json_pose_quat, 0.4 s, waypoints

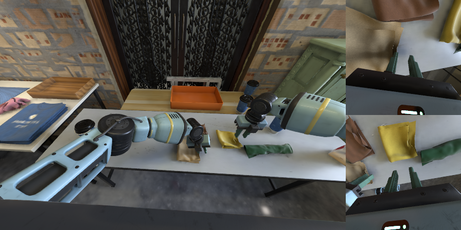R 523 -325 139, 0 0 -100, 0 -100 0, 30. L 482 -141 31, -3 -35 -94, -9 -93 35, 28. Base. Head 3 45. Camera 161 4 630, 71 4 -71, 5 -100 0
{"right": {"position": [0.523, -0.325, 0.139], "rotation": [0.002, -1.000, -0.002, -0.001], "gripper": 0.030}, "left": {"position": [0.482, -0.141, 0.031], "rotation": [0.178, 0.983, -0.047, -0.005], "gripper": 0.028}, "base": [0.000, 0.000, 0.000], "head": [0.054, 0.786]}

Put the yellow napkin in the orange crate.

{"left": {"position": [0.481, -0.143, 0.030], "rotation": [0.178, 0.983, -0.047, -0.004]}}
